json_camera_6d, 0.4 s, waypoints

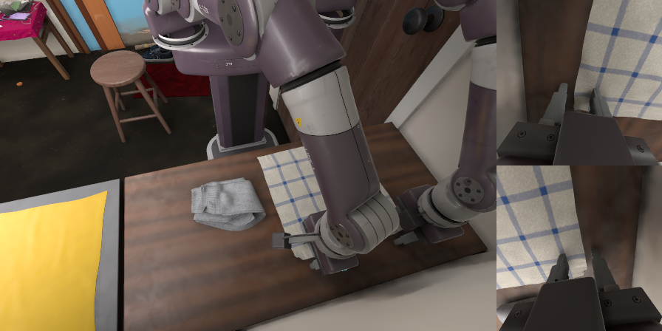R 135 179 485, -2 50 87, 26 84 -48, 39. L 325 139 512, -2 50 86, -26 -84 48, 39. Base. Camera 643, 2 -51 -86
{"right": {"position": [0.135, 0.179, 0.485], "rotation": [0.965, -0.214, 0.151, 0.261, 0.839, -0.477], "gripper": 0.039}, "left": {"position": [0.325, 0.139, 0.512], "rotation": [-0.966, 0.214, -0.148, -0.259, -0.838, 0.481], "gripper": 0.039}, "base": [0.000, 0.000, 0.000]}

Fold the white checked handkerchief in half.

{"right": {"position": [0.131, 0.170, 0.494], "rotation": [0.965, -0.213, 0.152, 0.261, 0.839, -0.477], "gripper": 0.014}, "left": {"position": [0.321, 0.131, 0.522], "rotation": [-0.965, 0.214, -0.149, -0.260, -0.838, 0.479], "gripper": 0.013}, "base": [0.000, 0.000, 0.000]}
